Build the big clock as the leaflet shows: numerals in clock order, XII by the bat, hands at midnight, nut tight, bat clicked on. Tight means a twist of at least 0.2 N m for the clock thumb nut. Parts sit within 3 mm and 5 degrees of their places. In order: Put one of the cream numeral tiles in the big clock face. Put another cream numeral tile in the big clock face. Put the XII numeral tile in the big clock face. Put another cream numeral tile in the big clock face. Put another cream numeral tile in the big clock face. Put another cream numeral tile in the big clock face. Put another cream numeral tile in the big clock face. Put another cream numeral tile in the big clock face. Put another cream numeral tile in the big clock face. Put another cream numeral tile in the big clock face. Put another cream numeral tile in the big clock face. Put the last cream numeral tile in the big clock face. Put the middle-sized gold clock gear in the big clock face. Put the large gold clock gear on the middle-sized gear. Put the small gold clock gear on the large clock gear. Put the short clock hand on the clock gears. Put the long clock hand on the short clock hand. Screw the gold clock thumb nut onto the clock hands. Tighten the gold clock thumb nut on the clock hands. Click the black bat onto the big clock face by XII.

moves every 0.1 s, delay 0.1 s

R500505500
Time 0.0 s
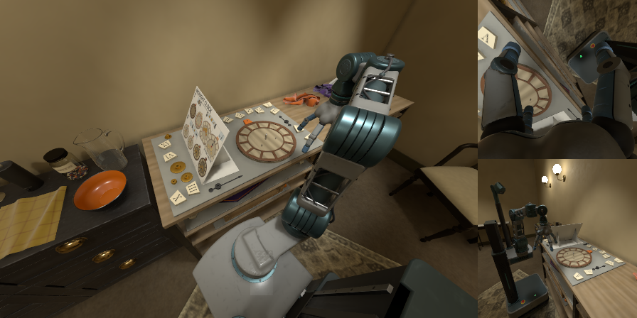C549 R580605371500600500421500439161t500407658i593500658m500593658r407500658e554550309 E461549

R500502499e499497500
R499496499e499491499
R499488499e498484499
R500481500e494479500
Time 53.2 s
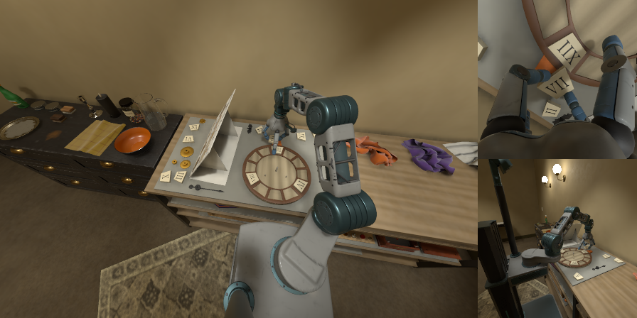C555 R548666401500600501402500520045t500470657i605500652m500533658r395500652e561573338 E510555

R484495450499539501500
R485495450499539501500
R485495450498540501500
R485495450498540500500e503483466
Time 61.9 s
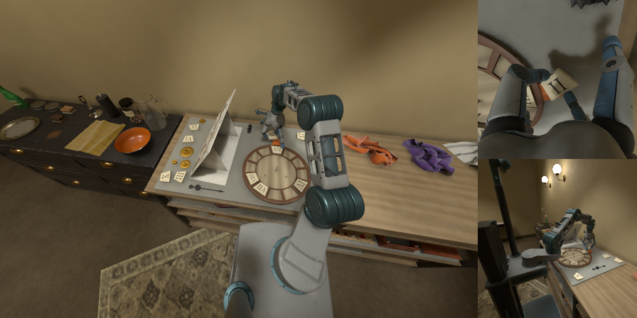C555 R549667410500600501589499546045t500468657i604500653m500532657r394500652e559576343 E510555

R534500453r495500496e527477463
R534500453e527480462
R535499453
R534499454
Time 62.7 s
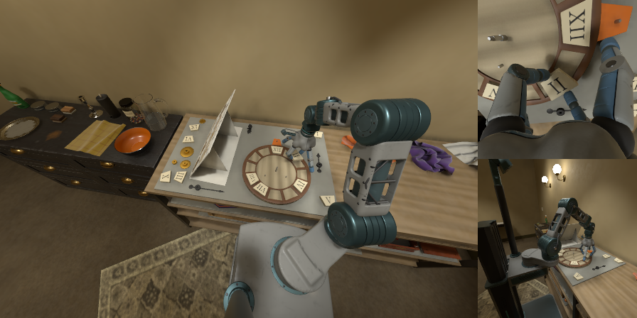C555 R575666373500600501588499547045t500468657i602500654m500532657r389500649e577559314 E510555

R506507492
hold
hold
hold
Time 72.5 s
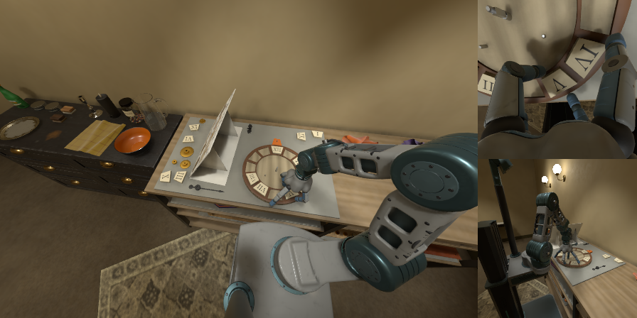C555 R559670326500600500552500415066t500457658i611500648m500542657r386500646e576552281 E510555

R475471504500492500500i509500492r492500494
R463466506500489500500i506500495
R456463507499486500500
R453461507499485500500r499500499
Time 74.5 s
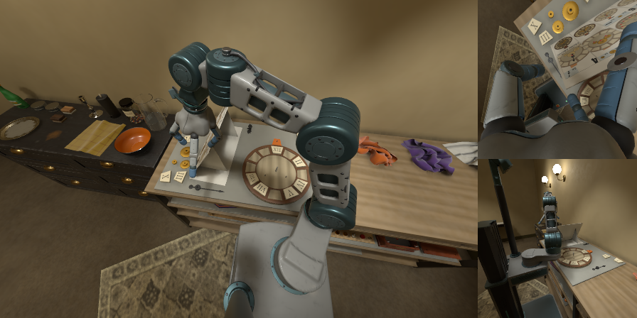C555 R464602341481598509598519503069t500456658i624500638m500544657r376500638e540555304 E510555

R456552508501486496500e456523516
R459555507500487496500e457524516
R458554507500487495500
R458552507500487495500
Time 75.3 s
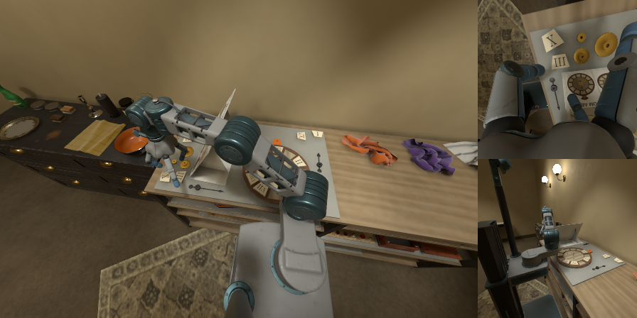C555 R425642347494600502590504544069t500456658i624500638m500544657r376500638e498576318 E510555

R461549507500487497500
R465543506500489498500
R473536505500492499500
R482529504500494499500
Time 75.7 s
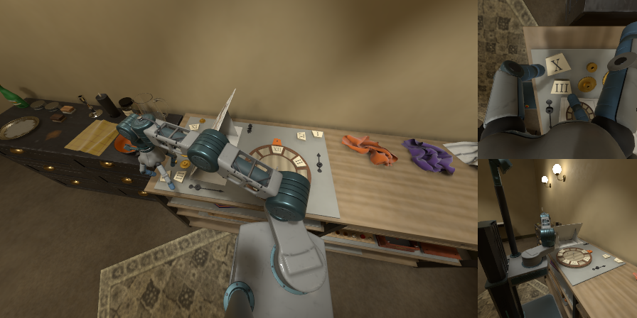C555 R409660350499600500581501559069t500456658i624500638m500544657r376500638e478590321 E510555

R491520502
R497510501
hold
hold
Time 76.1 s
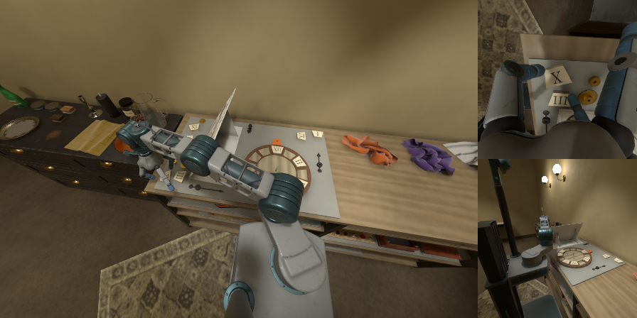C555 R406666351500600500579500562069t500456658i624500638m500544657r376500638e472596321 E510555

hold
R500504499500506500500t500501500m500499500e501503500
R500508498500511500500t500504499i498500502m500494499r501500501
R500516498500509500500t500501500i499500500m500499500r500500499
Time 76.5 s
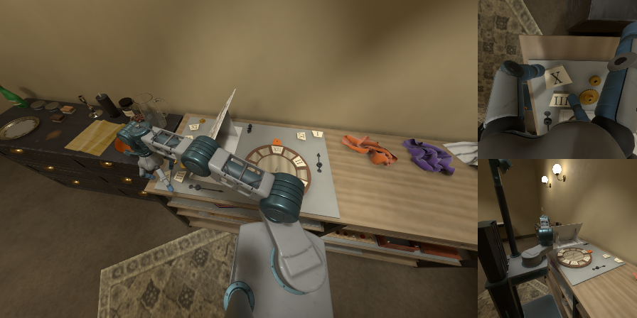C555 R406668350500600500582500557068t500457658i624500638m500543657r376500638e472597321 E510555

R500521499t500504499i499500501m500495499r501500500
R501521500t500500501i501500499m500501500r499500499
R501516500500500500500t500505500m500495500
R501509500t500511500m500489500
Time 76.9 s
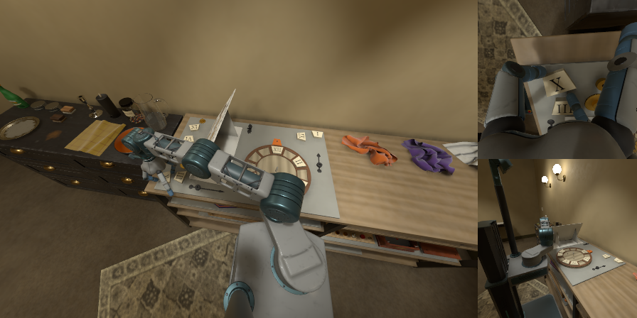C555 R406675350500600500585500553062t500459657i623500639m500540657r376500638e472601321 E510555

R500504500t500512500
Rt500501500m500499500
Rt500500498i497500502m500497498r503500503
Rt500504497i493500506m500491496r507500506
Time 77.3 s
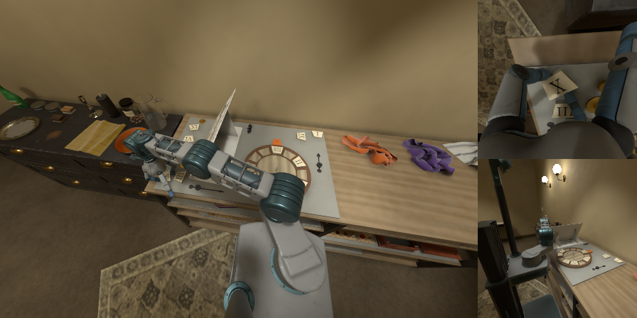C555 R406677350500600500585500553049t500467658i624500638m500534658r376500638e471601321 E510555

Rt500506497m500490496
Rt500507498i493500505m500490497r507500506
R500500500i493500505m500491497r507500505
R500494500i493500505r507500505
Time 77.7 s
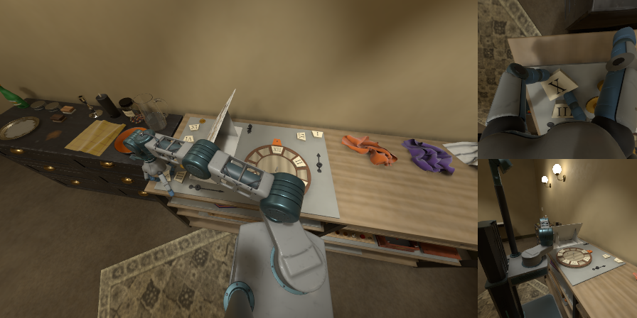C555 R406677350500600500585500553045t500468656i616500645m500532656r383500644e471601321 E510555

R501487500500500501500i493500505r507500505
R506478501501497503500i493500505r507500505
R512470503502494504500i493500504r507500505
R520459504503491505500i493500504e533472499
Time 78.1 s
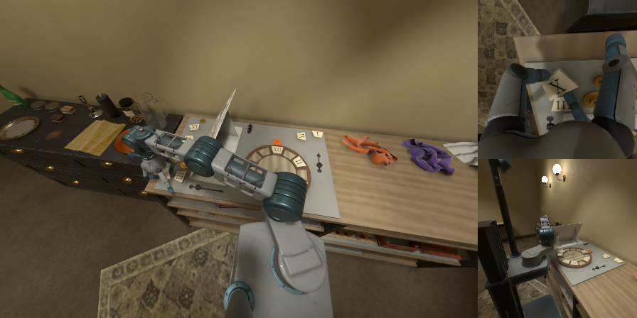C555 R407670350497600501583502555045t500468656i608500651m500532656r392500651e474598321 E510555

R525453505503488505500i492500504r502500501e539469499
R529449507503486505500i493500504r499500499e540468500
R530447507504485505500e540469498
R530443507504485504500r501500501
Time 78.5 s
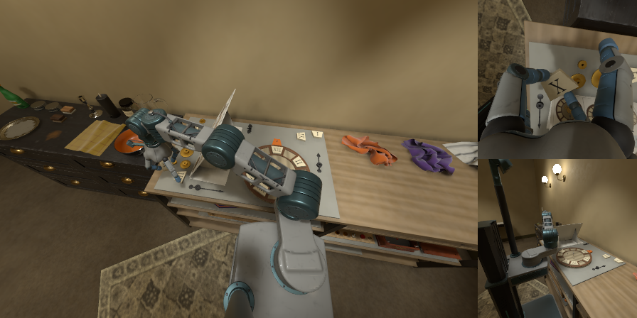C555 R417650353489599505572505569045t500468656i599500655m500532656r394500652e489586321 E510555

R529441506504485504500r503500502
R524450505504488503500
R518461505503491502500r498500499
R514467504503492501500
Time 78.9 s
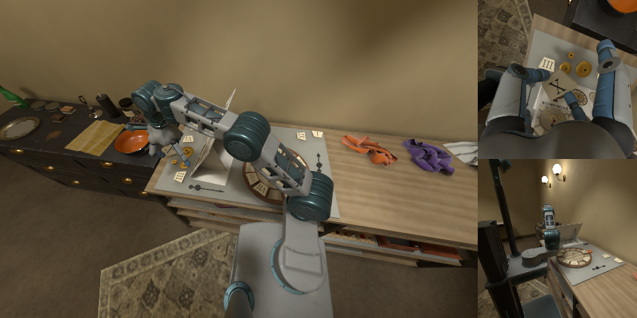C555 R427629355482598509559504581045t500468656i598500656m500532656r396500653e504574319 E510555

R513468504503493501500
R515467504503493501500r497500498
R516467505503492501500
R516468505504492501500
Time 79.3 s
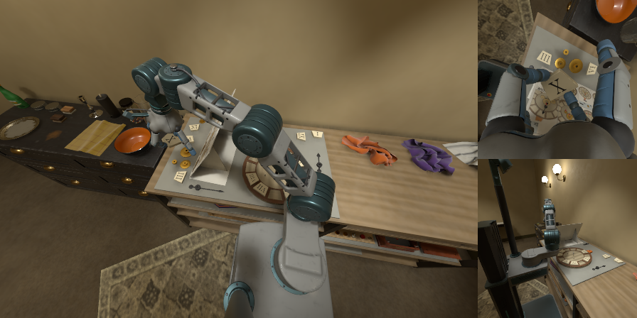C555 R434613357478597511548501588045t500468656i598500656m500532656r392500651e510568318 E510555

R519469504504491501500
R532473506507485499500e526479491
R547480511509478498500e541474488
R557493513510473496500
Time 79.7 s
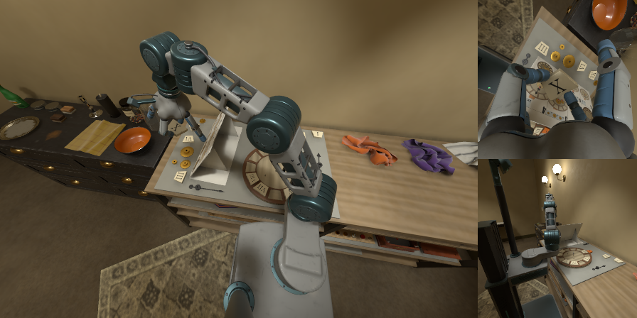C555 R445600359476596515531493595045t500468656i598500656m500532656r391500651e518561316 E510555

R561504514511472494500
R561510514510471493500
R560510514509471492500
R561508515508471490500
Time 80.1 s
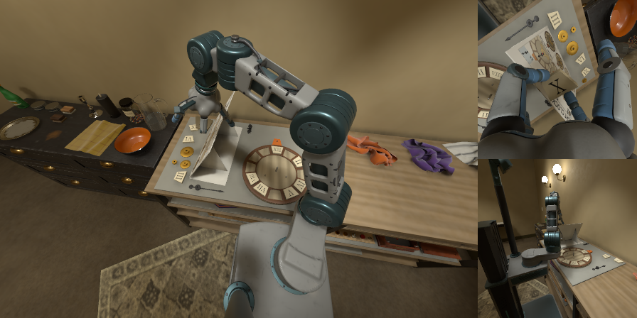C555 R470601365476595519489478597045t500468656i598500656m500532656r391500651e539554310 E510555

R560506514508471489500
R559507514506471488500
R558513514504472488500
R548529512502477490500
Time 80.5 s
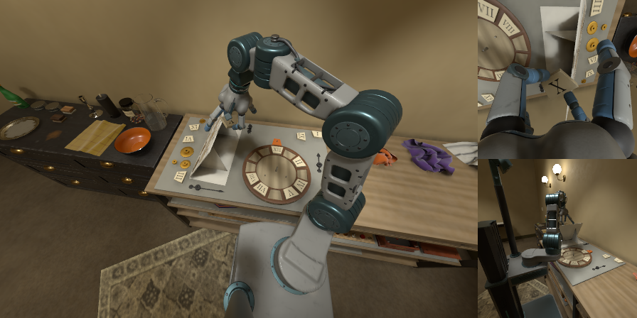C555 R495604371482596520447473581045t500468656i598500656m500532656r391500651e553551305 E510555

R535546509499482492500
R524556507498487493500
R519560507497490493500
R517560505497491494500e496512514
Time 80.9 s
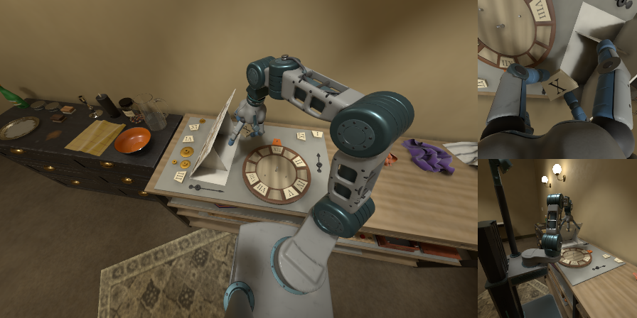C555 R509623375489598515426481565045t500468656i598500656m500532656r391500651e558552305 E510555

R518560505496491495500
R518559505496491495500
R517558505496491496500
R515553504496492496500
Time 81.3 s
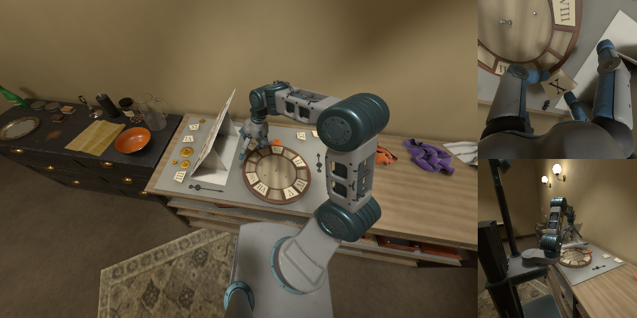C555 R516648377495600508417491555045t500468656i598500656m500532656r391500651e556557313 E510555

R514545503496493496500
R510535503496495497500
R505526502496497498500
R503514501
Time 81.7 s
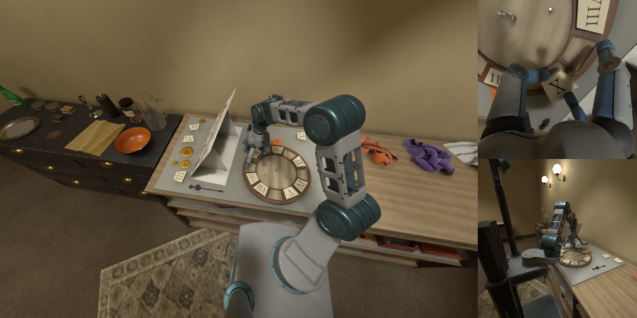C555 R522665378499600501412499547045t500468656i598500656m500532656r391500651e553564322 E510555

hold
hold
hold
hold
R499506500500501499500
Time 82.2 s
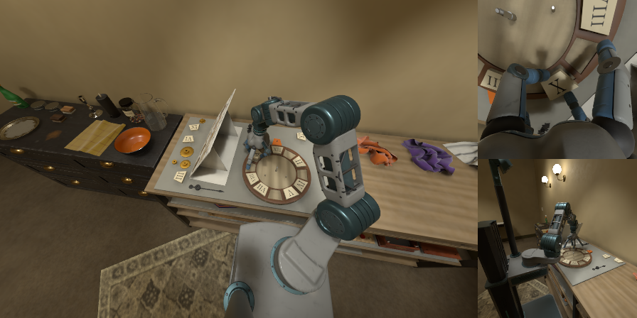C555 R522667378500600500412500547045t500468656i598500656m500532656r391500651e552565324 E510555

R499511499
R499513500500501500500
R500511499
R501508500
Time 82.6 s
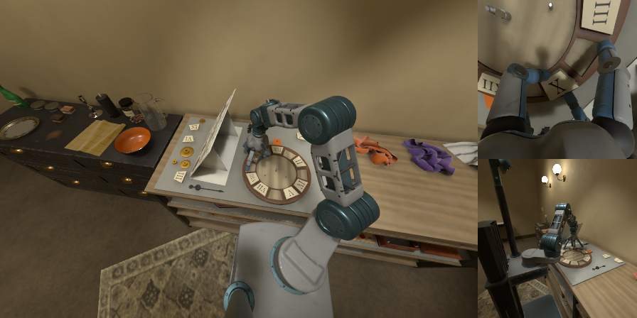C555 R522671378500600500412500548045t500468656i598500656m500532656r391500651e551567325 E510555

Rt500504499m500493498
R500502500t500501500m500497500
Rt500499500m500501500
Rt500498500m500502500
hold
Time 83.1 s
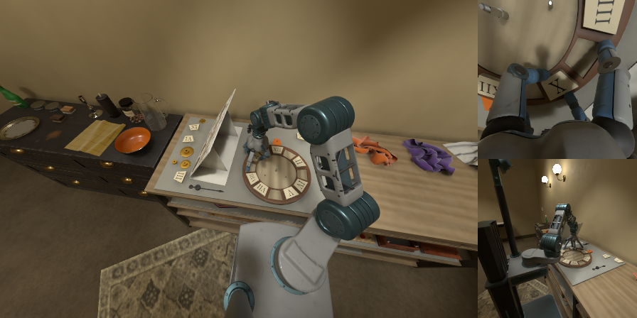C555 R522672378500600500412500548047t500467657i598500656m500533657r391500651e551567326 E510555

hold
Rt500499500i503500498m500501500r498500499
Rt500498500i515500492m500502500r493500495
Rt500498501i515500491m500503501r490500492
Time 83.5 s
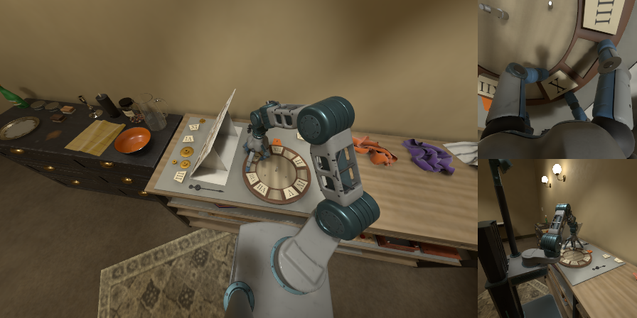C555 R522672378500600500412500548050t500465657i599500655m500534657r391500650e551567326 E510555

Rt500498501i514500491r490500492
Ri509500493r492500493
hold
R500498500t500498500i506500495m500504500
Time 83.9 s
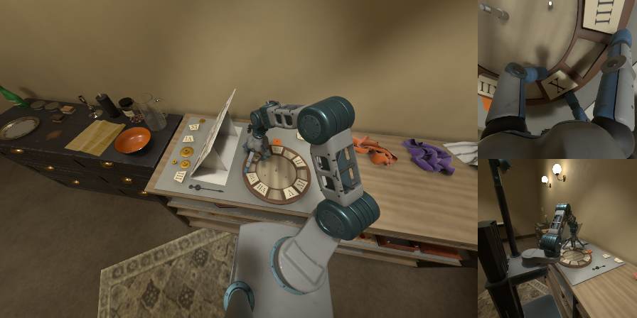C555 R522672378500600500412500548054t500463657i616500645m500536657r380500641e551567326 E510555

R500492500i505500496
R498482499i504500496r499500499
R495472498t500499500i503500497m500501500r498500499
R490462497501500500500i503500498
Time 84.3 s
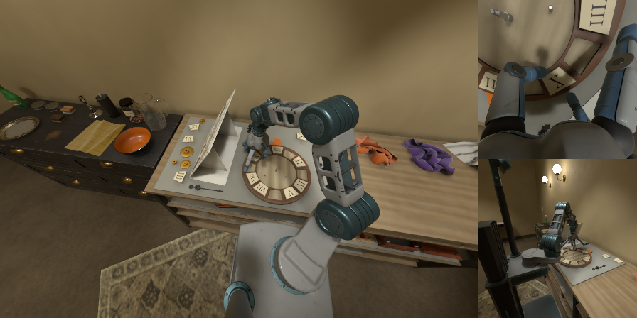C555 R522668378500600500412500548059t500461657i621500641m500540657r378500640e551566324 E510555

R485453496502500501500r499500499
R482447494502500502500
R480444493503500502500e505486479
R480443494504500503500
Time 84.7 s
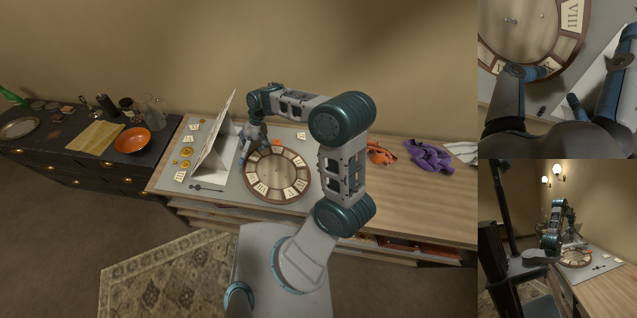C555 R515646376498600503412497548060t500461657i624500638m500540657r376500638e553559317 E510555

R481442493504500503500
R478443493504499504500
R474445492504499504500
R469449490503499505500
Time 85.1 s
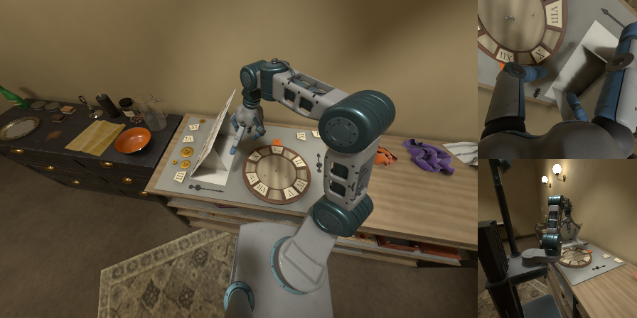C555 R506622373493599510412489547060t500461657i624500638m500540657r376500638e554554310 E510555

R463454489503500505500
R455466487502500505500
R447482484501499504500
R441493483500499504500
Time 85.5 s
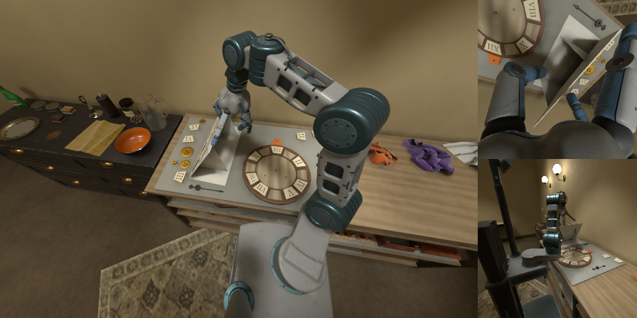C555 R489604368486598514413481546060t500461657i624500638m500540657r376500638e550552308 E510555

R438495482499499503500
R441503483498499502500
R445520484497499500500e460512512
R453536486497499498500e462516510
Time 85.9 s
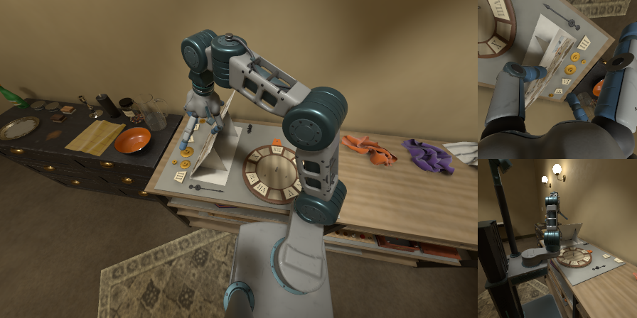C555 R465604361483598512413479545060t500461657i624500638m500540657r376500638e536554312 E510555

R461545487497499497500
R467550489497499496500
R468556490497499496500
R467559491497500495500
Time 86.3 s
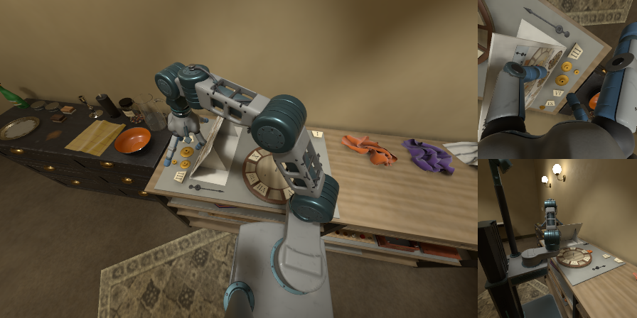C555 R448623356489599507412487545060t500461657i624500638m500540657r376500638e520561316 E510555

R467558490497500495500
R467556490497500495500
R467554490498499496500
R469551491499499497500
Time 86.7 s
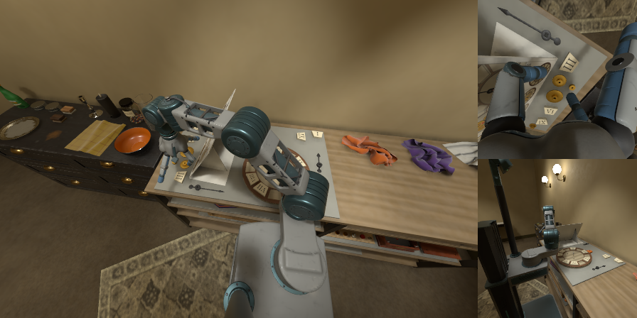C555 R434646352497600502411496546060t500461657i624500638m500540657r376500638e503571319 E510555

R474546492499500498500
R481538495499500499500e477523503
R488529497e486517502
R494518498500500500500e494509500
